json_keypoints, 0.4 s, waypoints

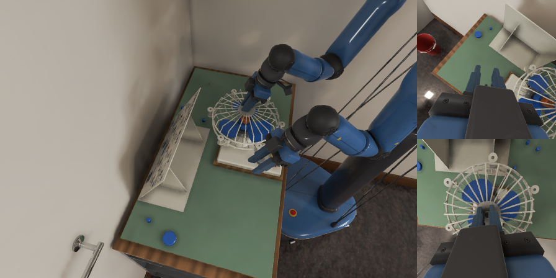R 479 140 1120, 34 9 -94, 26 -97 0, 15. L 410 385 1147, 57 29 -77, 45 -89 0, 28. Base. Camera 453 770 1806, 14 -55 -82, -97 -26 0
{"right": {"points": [438.9, 129.8, 1232.6, 474.8, 157.3, 1120.1, 483.7, 123.7, 1120.1]}, "left": {"points": [341.1, 350.2, 1238.4, 420.7, 363.9, 1146.6, 399.1, 406.3, 1146.5]}, "base": [0.0, 0.0, 0.000]}

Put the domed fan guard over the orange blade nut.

{"right": {"points": [438.9, 128.6, 1223.0, 476.6, 149.0, 1110.5, 481.8, 129.7, 1110.5]}, "left": {"points": [341.2, 349.9, 1238.7, 420.8, 363.7, 1146.9, 399.2, 406.0, 1146.8]}}
